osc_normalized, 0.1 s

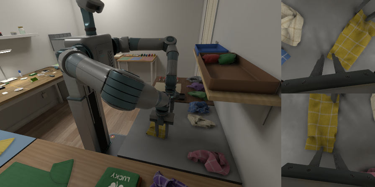R 516 -165 778, 0 8 -100, 100 -5 0, 42. L 535 54 777, -1 -5 -100, -74 -67 4, 34. Camera 591 -769 1377, -27 85 -46, 96 28 -5

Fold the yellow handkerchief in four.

[0.000, 0.000, 0.016, 0.007, 0.003, 0.000, 0.35, 0.002, 0.002, 0.016, -0.005, -0.007, -0.007, 0.48]
